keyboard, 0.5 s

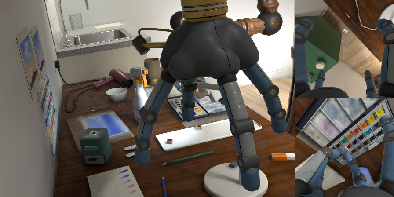R 105 458 1316, -1 100 -1, -97 -1 -26, 0, tips 0 -8 178, 116 0 177, 0 8 178, -116 0 176. L 69 237 448, 0 100 0, -23 0 97, 195, tips 0 110 179, 110 0 179, 0 -110 179, -110 0 179. Base. Camera 526, -4 34 94, 99 12 0

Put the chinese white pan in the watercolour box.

R> d1 f24 w37 e3
